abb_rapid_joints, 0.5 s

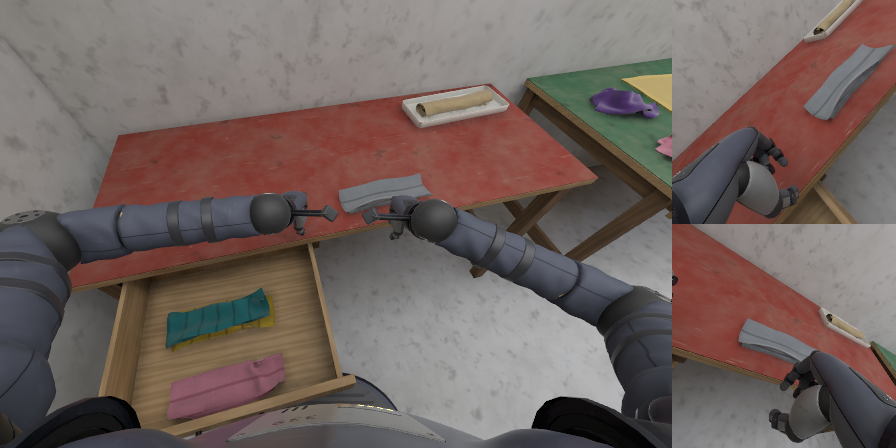R joints 39 42 -61 118 18 -78 68, 507 -140 874, 6 6 -100, 100 -4 6, 16, tips 15 25 124, 15 68 125, 6 44 74, -10 40 66, -21 39 60. L joints 64 37 -90 112 25 -72 84, 521 83 872, 5 -6 -100, -100 4 -6, 16, tips 15 -25 124, 15 -69 125, 6 -44 75, -10 -40 66, -21 -39 60. Torso joints 724. Base. Head 0 54. Camera 123 0 1426, 58 0 -81, 0 -100 0
T_ROB_R: MoveAbsJ [38.8,41.8,-60.9,117.7,18.5,-78.3,68.2], vmax, fine, tool0;
T_ROB_R: g_MoveTo 15.7;
T_ROB_R: Set_thumb [14.9,25.2,124.0];
T_ROB_R: Set_index [15.3,68.1,125.3];
T_ROB_R: Set_middle [6.2,43.6,74.0];
T_ROB_R: Set_ring [-9.6,40.4,66.0];
T_ROB_R: Set_little [-21.3,39.4,59.6];
T_ROB_L: MoveAbsJ [64.2,37.2,-90.3,112.1,25.1,-71.8,84.1], vmax, fine, tool0;
T_ROB_L: g_MoveTo 16.4;
T_ROB_L: Set_thumb [14.7,-24.7,124.2];
T_ROB_L: Set_index [15.1,-68.7,125.3];
T_ROB_L: Set_middle [6.4,-43.6,74.5];
T_ROB_L: Set_ring [-9.7,-40.4,65.7];
T_ROB_L: Set_little [-21.4,-38.9,59.6];
Set_torso [723.5];
Set_base [0.0,0.0,0.0];
Set_head [0.0,54.3];

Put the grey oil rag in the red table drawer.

T_ROB_R: MoveAbsJ [44.6,45.2,-60.4,101.5,28.5,-59.4,51.6], vmax, fine, tool0;
T_ROB_R: g_MoveTo 15.8;
T_ROB_R: Set_thumb [14.7,24.9,124.0];
T_ROB_R: Set_index [15.0,68.5,125.3];
T_ROB_R: Set_middle [6.2,43.5,74.0];
T_ROB_R: Set_ring [-9.6,40.4,66.1];
T_ROB_R: Set_little [-21.1,39.4,59.7];
T_ROB_L: MoveAbsJ [64.3,20.6,-88.8,95.3,22.9,-79.1,88.0], vmax, fine, tool0;
T_ROB_L: g_MoveTo 16.5;
T_ROB_L: Set_thumb [14.6,-24.5,124.3];
T_ROB_L: Set_index [14.8,-69.0,125.3];
T_ROB_L: Set_middle [6.4,-43.5,74.6];
T_ROB_L: Set_little [-21.4,-39.0,59.4];
Set_head [-0.1,54.3];
